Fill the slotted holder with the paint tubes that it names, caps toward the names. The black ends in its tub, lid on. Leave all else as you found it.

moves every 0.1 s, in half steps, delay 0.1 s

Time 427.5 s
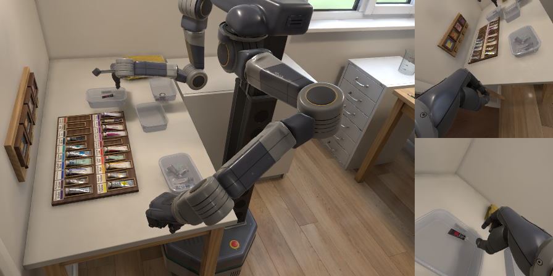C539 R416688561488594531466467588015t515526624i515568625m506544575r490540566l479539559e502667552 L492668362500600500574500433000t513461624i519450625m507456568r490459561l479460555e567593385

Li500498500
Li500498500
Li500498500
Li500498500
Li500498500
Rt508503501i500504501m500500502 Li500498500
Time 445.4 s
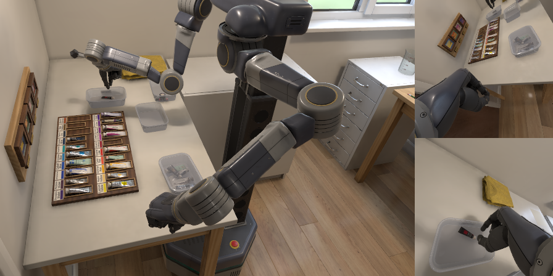C539 R410687554500600500518500598003t515534623i516560624m506543569r490540562l479539556e480661525 L492668362500600500574500433000t514461623i519451625m507456568r490459561l479460555e567593385

R501500502500500500500 Li500498500
Rt500499501m500501502r500500502l500500502 Li500498500
Li500498500
Li500498500
Li500498500
Li500498500
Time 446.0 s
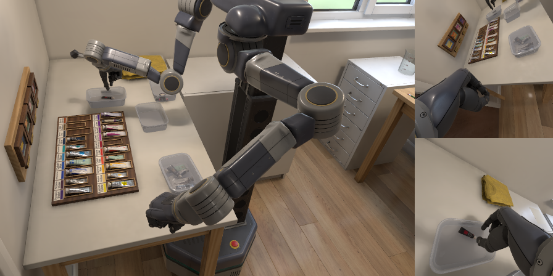C539 R410687554500600500519500598009t515530625i515564625m506543574r490540566l478539560e480661525 L492668362500600500574500433000t514461623i519451625m507456568r490459561l479460555e567593385

Li500498500
R502502503499500503500t500499500i500501500 Li500498500
R502504503501500509500 Li500498500
R505512504504500517500 Li500498500
R506526506505500525500 Li500498500
R506536506504500527500 Li500498500
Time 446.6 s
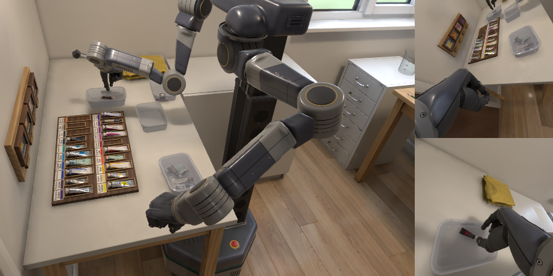C539 R410689554493600502519500598010t515529625i515565625m506543574r490540566l478539560e483662527 L492668362500600500574500433000t514461623i519451625m507456568r490459561l479460555e567593385

R503546505502500518500 Li500498500
R502546503 Li500498500
R501542502499500503500 Li500498500
R501530502 Li500498500
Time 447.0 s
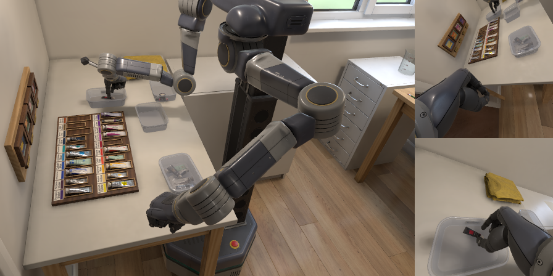C539 R410699555480598504519500598010t515529625i515565625m506543574r490540566l478539560e492666535 L492668362500600500574500433000t514461623i519451625m507456568r490459561l479460555e567593385

R501516502 Li500498500
R501506502 Li500498500
Li500498500
Li500498500
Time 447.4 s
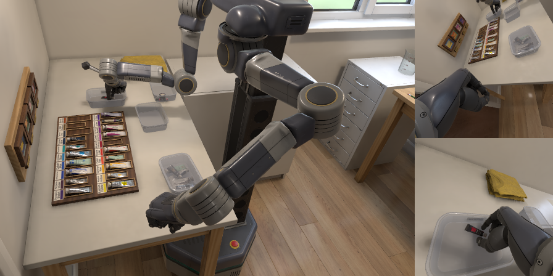C539 R410702555479598504519500598010t515529624i515565625m506543574r490540566l478539560e493666536 L493668362500600500574500433000t514461623i519451625m507456568r490459561l479460555e567593385

Rt500504500i500496500 Li500498500
Rt500505500 Li500498500
Ri500495500 Li500498500
Rt500505500i500495500 Li500498500
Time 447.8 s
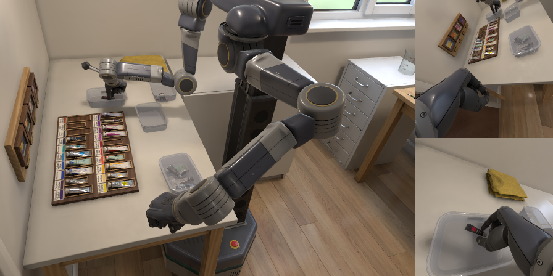C539 R410702555479598504518500598005t515532625i515561625m506543574r490540566l478539560e492666536 L492668362500600500574500433000t514461623i519451625m507456568r490459561l479460555e567593385

Rt500505500i501495500 Li500498500
Rt500506500i501495500 Li500498500
Rt500504499i500497499 Li500498500
Rt500508497i501493497m500500498r500500499l501500499 Li500498500
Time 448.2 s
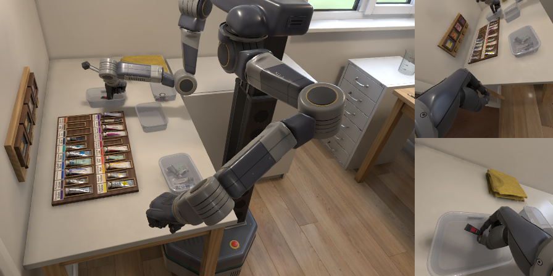C539 R410702555479598504519500598002t515534625i516558626m506543574r490540566l478539560e492666536 L493668362500600500574500433000t514461623i519451625m507456568r490459561l479460555e567593385

Rt501511496i502490496m500500497r500500497l501500497 Li500498500
Ri502491497m500500497 Li500498500
Rm500500497r500500497l501500497 Li500498500
Ri501491497m500500497r500500497l501500497 Li500498500
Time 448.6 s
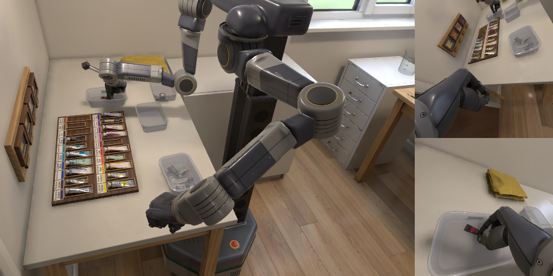C539 R410702555479598504519500598001t515535624i517558625m506544571r490540563l479539557e492666536 L492668362500600500574500433000t514461623i519451625m507456568r490459561l479460555e567593385

Rm500500497 Li500498500
Rm500500497r500500497l500500498 Li500498500
Rm500500497r500500497l500500498 Li500498500
R502494503 Li500498500
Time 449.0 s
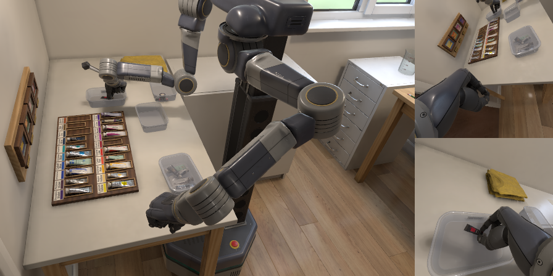C539 R410702555479598504519500598001t515535624i516558625m507544567r490540560l479539554e493666536 L492668362500600500574500433000t514461623i519451625m507456568r490459561l479460555e567593385

R502480503m500500497r500501498l500501498 Li500498500
R499452503t501508498i501493498 Li500498500
R501428502t500505499i500496499m500501499r499502499l500501500 Li500498500
R503422498500496500500t501505499m500500501r499501501l500501501 Li500498500
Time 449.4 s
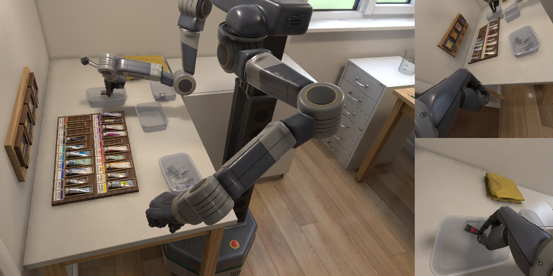C539 R410693555479598504518500598002t515535625i516558626m507544564r490541557l479540552e491665534 L492668362500600500574500433000t514461623i519451625m507456568r490459561l479460555e567593385

R503430493500488500500i501494498m500500502 Li500498500
R505452482501472497500l500500501 Li500498500
R508478468501452497500i501495499m500500502r500500501l500500501 Li500498500
R511494456501438497500r500500501 Li500498500
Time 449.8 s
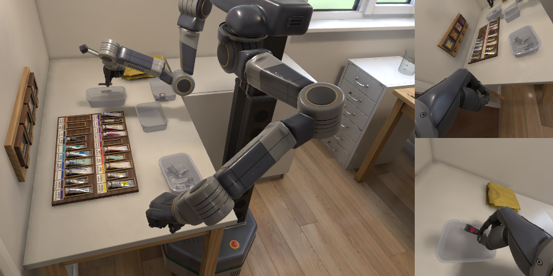C539 R411682550480598500497500600002t515534625i516558626m507544566r490542559l478541553e492666535 L492668362500600500574500433000t514461623i519451625m507456568r490459561l479460555e567593385

R512500451499430498500r500500501l501500501 Li500498500
R512500451499428498500m500500501r500500501 Li500498500
R511500449501428497500 Li500498500
R509500448501428497500 Li500498500
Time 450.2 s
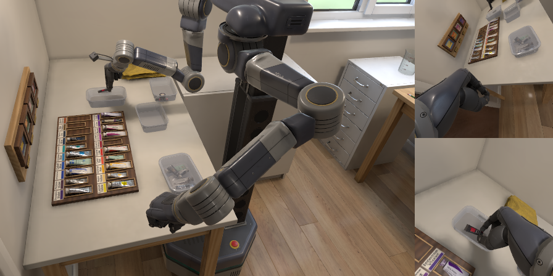C539 R414682538485598491446500584002t515534625i516558626m507544568r490542560l479541554e501667548 L493668362500600500574500433000t514461623i519451625m507456568r490459561l479460555e567593385

R510500447501428497500 Li500498500
R510500447502428499500t501506498i501493498 Li500498500
R511500449500428500500t501507498i501492497m500500499r500500499 Li500498500
R511498449500428500500t501508498m500500498l500500499 Li500498500
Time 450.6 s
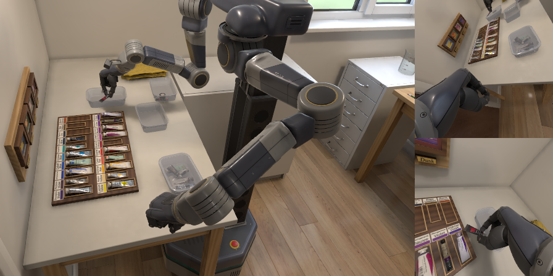C539 R415682527492599486413500550002t515535625i516558626m507544568r490542560l479541554e504667555 L492668362500600500574500433000t514461623i519451625m507456568r490459561l479460555e567593385

R510498447502428499500t501509497i501491497m500500497r500501498l500500498 Li500498500
R510500447502428499500t501511497i501491497r500501498 Li500498500
R510500447502426499500t501510497i501492497m500501498r500501498l500501498 Li500498500
R510500447503426501500i501491497m500501498r500501498 Li500498500
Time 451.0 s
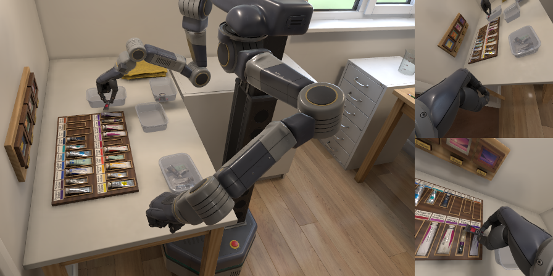C539 R418682514502599486401501489001t515535624i516558626m507544565r490542558l478541552e505667556 L492668362500600500574500433000t514461623i519451625m507456568r490459561l479460555e567593385

R510500447501428502500t501508497i501492497 Li500498500
R510500447501428502500t501506498i501494498 Li500498500
R512498446501426502500t501505499i501495499m500499501r500499501l501499501e470500441 Li500498500
R512498446501426502500m500499503r500499502l501499502 Li500498500
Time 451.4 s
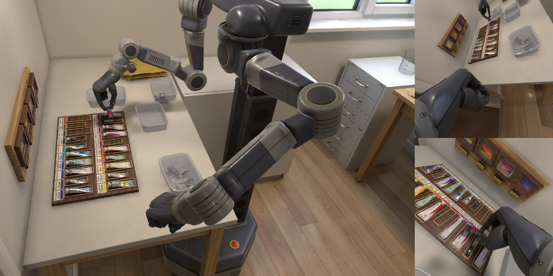C539 R420682503507599490417500445002t515534624i516558625m507545564r490543557l478542551e502667550 L492668362500600500574500433000t514461623i519451625m507456568r490459561l479460555e567593385

R514500445501426502500r500499503 Li500498500
R512500446501428502500m500500503l500500502 Li500498500
R512502446501428502500 Li500498500
R512512446501428504500 Li500498500
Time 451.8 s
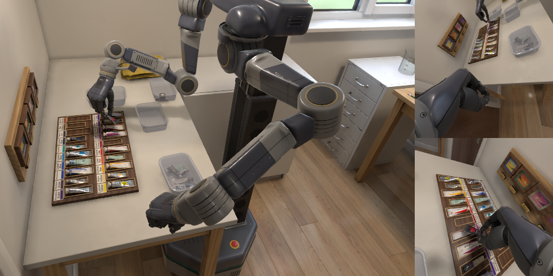C539 R423682489511599497465501406002t515534625i516558626m507544567r490542560l478541554e490665533 L492668362500600500574500433000t514461623i519451625m507456568r490459561l479460555e567593385

R513526448501428504500 Li500498500
R512536451499430503500t501506498i500494498 Li500498500
R510538454499438503500t502507498i501493497m500500499e465480466 Li500498500
R509530467498454501500t501508498i501492497m500500498r500500499l501500499e475484474 Li500498500
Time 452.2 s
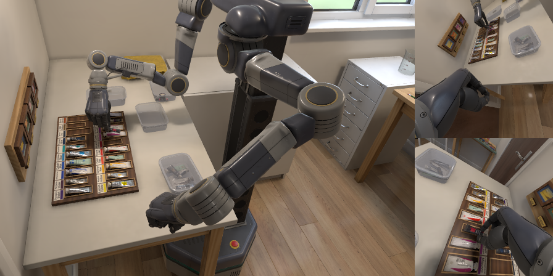C539 R425689479509600502511501401002t515534625i516558626m507544568r490542560l478541554e483662527 L492668362500600500574500433000t514461623i519451625m507456568r490459561l479460555e567593385

R508518483498474501500t501509497i501491497r500500498l500500498e485490486 Li500498500
R504508495498490501500m500500497r500501497l500501498 Li500498500
Rt501506498i501495498m500500498 Li500498500
R499498503500500500500t501505499i501495499m499500500r500500501l501500501 Li500498500
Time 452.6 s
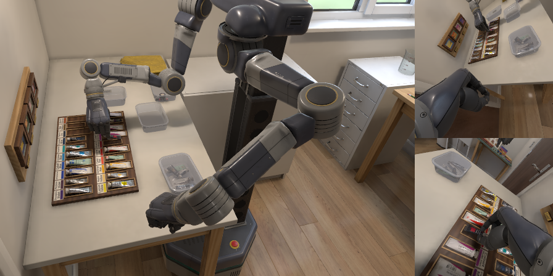C539 R426692475508600503528500404001t516535624i516558625m507544565r490542557l478541552e480660523 L492668362500600500574500433000t514461623i519451625m507456568r490459561l479460555e567593385

Rm499500502 Li500498500
Rm500500503r500499502l501499502 Li500498500
Li500498500
R502500503 Li500498500
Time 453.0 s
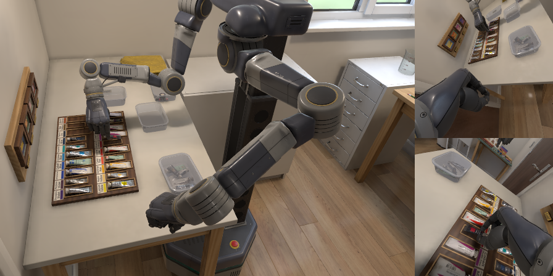C539 R426692475508600503528500404002t516534625i516558626m506544567r490542559l479541554e480660523 L492668362500600500574500433000t514461623i519451625m507456568r490459561l479460555e567593385

Li500498500
Li500498500
R501502502500498500500 Li500498500
R498506501499494498500 Li500498500
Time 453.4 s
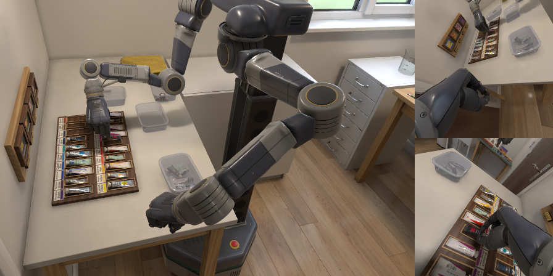C539 R426693475508600503529500404002t516534625i516558626m507544567r490542560l479540554e480660523 L492668362500600500574500433000t514461623i519451625m507456568r490459561l479460555e567593385

R497516499498494497500 Li500498500
R500524500 Li500498500
R501524502 Li500498500
R502516503 Li500498500
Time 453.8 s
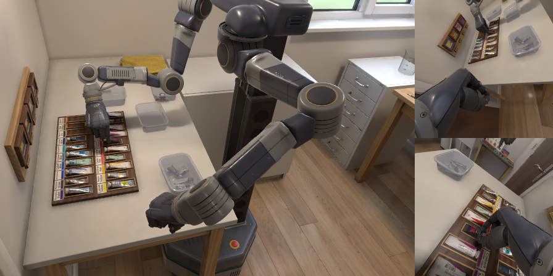C539 R426697475510599502531499405002t516534625i516558626m507544567r490542560l479540554e479660523 L492668362500600500574500433000t514461623i519451625m507456568r490459561l479460555e567593385

R502506503 Li500498500
Rt500504499i500495498r500500501 Li500498500
Rt500502499i500498499 Li500498500
Rt500499500i500501500r500500499 Li500498500
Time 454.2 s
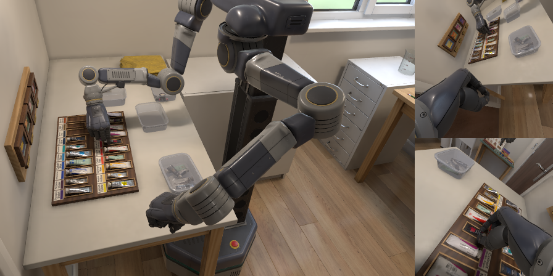C539 R426698475510600502531499405003t516534625i516558626m507544567r490542560l479540554e479660524 L492668362500600500574500433000t514461623i519451625m507456568r490459561l479460555e567593385

Rt500499500i500502500r500500499 Li500498500
Rt500497500i500503500 Li500498500
Rt500496500i499504500 Li500498500
R501500502t500496500i499506500m500500502r500500502l500500502 Li500498500
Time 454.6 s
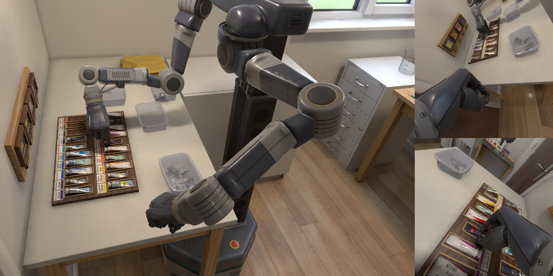C539 R426698475510600502531499405007t515531625i516561626m507544568r490542560l479540554e479660524 L492668362500600500574500433000t514461623i519451625m507456568r490459561l479460555e567593385

Rm500499504l500499503 Li500498500
Ri500502500l500498503 Li500498500
Rm500499504r499500502l500499503 Li500498500
Rm499500502 Li500498500
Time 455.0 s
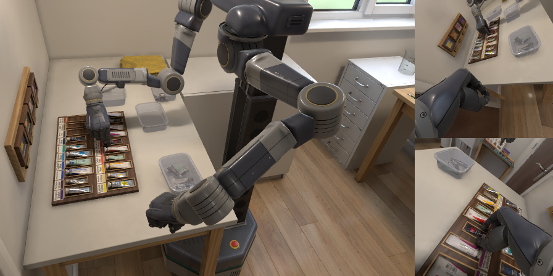C539 R426698475510600502531499405011t515529625i515565626m507543572r490541562l479539558e479660524 L492668362500600500574500433000t514461623i519451625m507456568r490459561l479460555e567593385

Rm499500502r500500502 Li500498500
Rr500500502l500500501 Li500498500
Li500498500
Li500498500
Rr500499501 Li500498500
R501492502l501500500 Li500498500
R501482502r500499501 Li500498500
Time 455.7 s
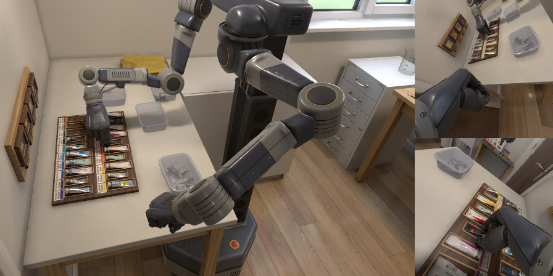C539 R426698475510600502531499405011t515528625i515565626m506543574r490541565l478539559e479660524 L492668362500600500574500433000t514461623i519451625m507456568r490459561l479460555e567593385

R502462503 Li500498500
R502438503 Li500498500
R501426502 Li500498500
R499424503 Li500498500
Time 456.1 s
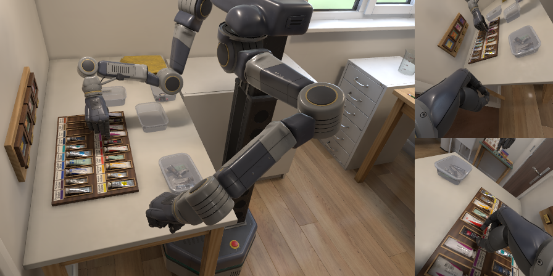C539 R426688475509600502531499405011t515528625i515565626m506543574r490540566l479539559e478659523 L492668362500600500574500433000t514461623i519451625m507456568r490459561l479460555e567593385

R499440503 Li500498500
R502464503502500499500 Li500498500
R502482503 Li500498500
Li500498500
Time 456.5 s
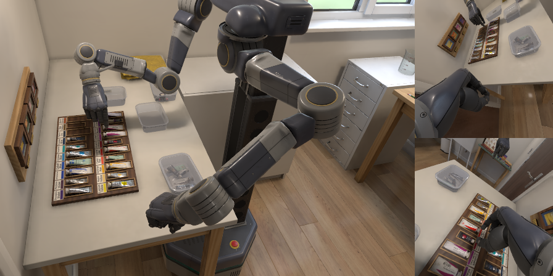C539 R426677475510599503531500405011t515528625i515565626m506543574r490540566l479539559e475656519 L492668362500600500574500433000t514461623i519451625m507456568r490459561l479460555e567593385

Li500498500
Li500498500
Li500498500
Li500498500 B497502500
Li500498500 B491505500
Li500498500 B482510500
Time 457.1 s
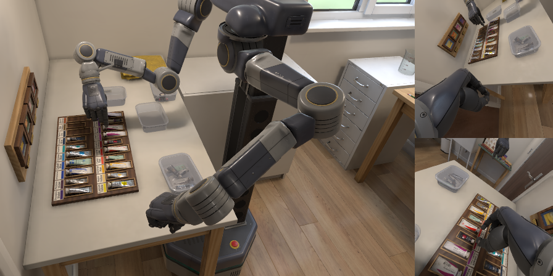C539 R426677475510599503531500405011t515528625i515565626m506543574r490540566l479539559e476656519 L493668362500600500574500433000t514461623i519451625m507456568r490459561l479460555e569593385

Li500498500 B473516500
Li500498500 B465521500
Lt501496499i500498500 B458524501
Li500498500 B452527501
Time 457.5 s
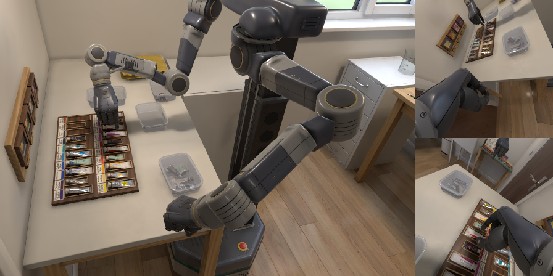C539 R438677472510599503531500405011t515528625i515565626m506543574r490540566l479539559e488656517 L505668360500600500574500433000t514461623i519451625m507456568r490459561l479460555e580593382

Li500498500 B448530501
Li500498500 B445532500
Li500498500 B443533500
Li500498500 B442533500
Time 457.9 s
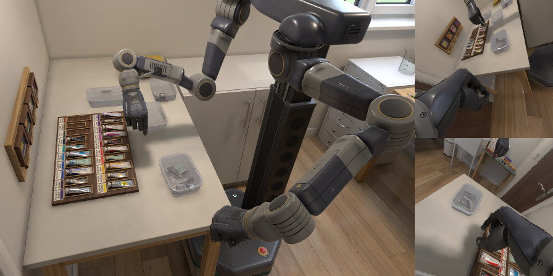C539 R467677466510599503531500405011t515528625i515565626m506543574r490540566l479539559e520656510 L534668353500600500574500433000t514461623i519451625m507456568r490459561l479460555e613593375

Li500498500 B443533501
Li500498500 B444532501
Li500498500 B447531501
Lt501497499i500498500 B452528500
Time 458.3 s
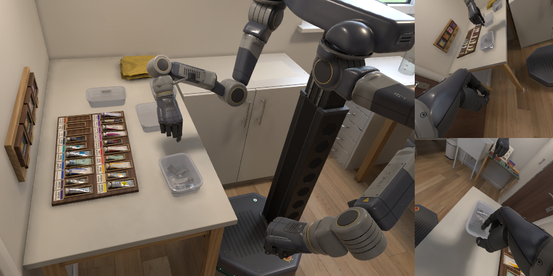C539 R496677460510599503531500405011t515528625i515565626m506543574r490540566l479539559e548656504 L563668347500600500574500433000t514461623i519451625m507456568r490459561l479460555e641593370

Li500498500 B458525500
Li500498500 B464521500
Li500498500 B471517501
Li500498500 B479512501
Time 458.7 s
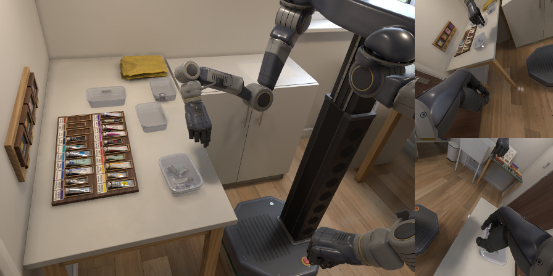C539 R516677455510599503531500405011t515528625i515565626m506543574r490540566l479539559e566656499 L584668343500600500574500433000t514461623i519451625m507456568r490459561l479460555e660593365

Li500498500 B488507500
Li500498500
Li500498500
Li500498500
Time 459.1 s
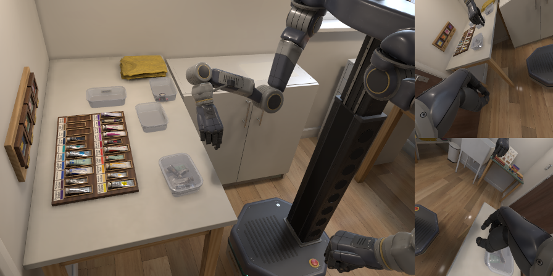C539 R521677454510599503532500405011t515528625i515565626m506543574r490540566l479539559e569656499 L589668342500600500574500433000t514461623i519451625m507456568r490459561l479460555e663592365

Li500498500
Li500498500
Li500498500
Li500498500
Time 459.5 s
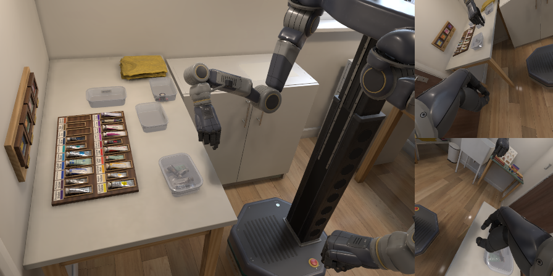C539 R521677454510599503532500405011t515528625i515565626m506543574r490540566l479539559e570656499 L588668342500600500574500433000t514461623i519451625m507456568r490459561l479460555e663593365

Li500498500
Li500498500
Li500498500
Lt500501500i500496500
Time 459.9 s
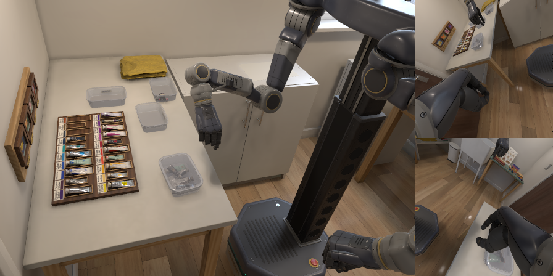C539 R521677454510599503532500405011t515528625i515565626m506543574r490540566l479539559e570656499 L588668342500600500574500433000t514461623i519451625m507456568r490459561l479460555e663593365

Lt501507502i500481504m499500508r500501502
Lt499532503i499453501m498487531r499499520l501502508
Lt499560494i501430489m497449546r496475547l500494534
Lt499564484i503436479m498426533r496429547l494459549
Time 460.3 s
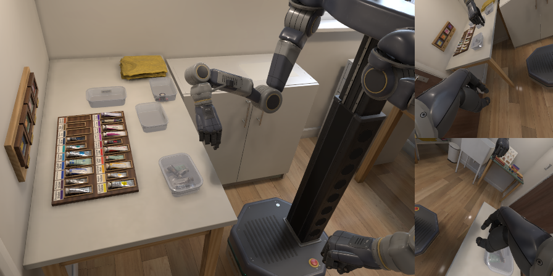C539 R521677454510599503532500405011t515528625i515565626m506543574r490540566l479539559e570656499 L588668341500600500574500433029t513480627i519421629m505451589r490460573l479462560e663593365

Lt500544482i503461482m499430508r496414521l491417522
Lt500521487i502483489r500436496l491422494
Lt500507494i501492494m501483494r502473490
Lt500503496i500494494r502491495
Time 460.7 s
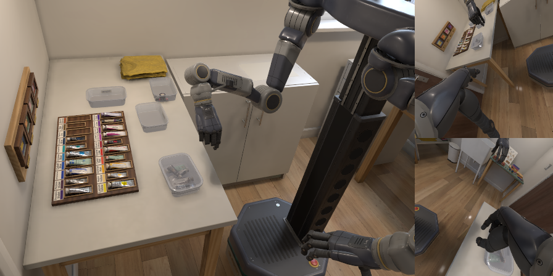C539 R521677454510599503532500405011t515528625i515565626m506543574r490540566l479539559e570656499 L588668342500600500574500433096t513535609i521373613m504374610r486374607l470382591e663593365

Lt503502497i500496495m500497499r501497498l500496496
Lt501501498i500499496
hold
Lt498499500i500500497
